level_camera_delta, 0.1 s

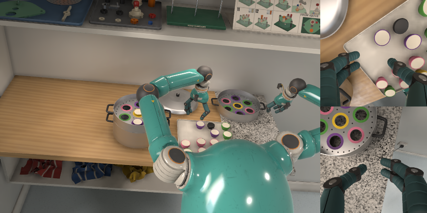R 675 986 1323, -9 91 40, 97 -2 26, 26, tips 0 -22 146, 12 21 147, -12 21 147. L 273 996 1251, 0 100 -1, 82 0 -58, 53, tips 0 36 145, 12 -34 146, -12 -35 146. Base. Camera 1097, 6 61 79, 100 -10 0

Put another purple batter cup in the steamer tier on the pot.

R500500500500500500500t500500500i500500500m500500500 L530533512501507500501t500500500i500500500m500500500 B500500500
